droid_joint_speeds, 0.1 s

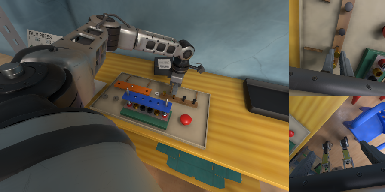R joints 115 31 -91 102 -66 97 -107, 394 -91 331, 0 0 -100, 0 -100 0, 110. L joints 86 55 -104 80 91 -72 -34, 495 357 71, 1 0 -100, -86 -51 0, 15. Torso joints 411. Base. Head 53 45. Camera 90 66 507, 43 57 -70, 80 -60 0

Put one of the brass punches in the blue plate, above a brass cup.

[0.00, -0.01, 0.00, 0.00, 0.00, 0.00, 0.01, 0.00, 0.35, 0.49, 0.13, 0.83, -0.04, -0.43, 0.32, 0.93, 0.000, 0.000, 0.000, 0.00, 0.00, 0.00]
